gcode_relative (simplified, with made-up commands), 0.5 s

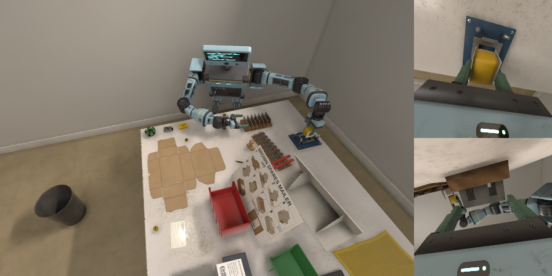R 465 164 71, -38 91 -18, -92 -38 0, 104. L 549 607 108, 0 0 -100, -92 -39 0, 47. Base. Camera 1555 86 1107, -65 -12 -75, -15 99 -3

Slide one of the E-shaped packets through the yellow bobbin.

T1 G91 G1 X-3.8 Y7.9 Z-3.4
T2 G91 G1 X-7.6 Y-0.3 Z-17.2 A0.0 B0.0 C0.0 S36.8
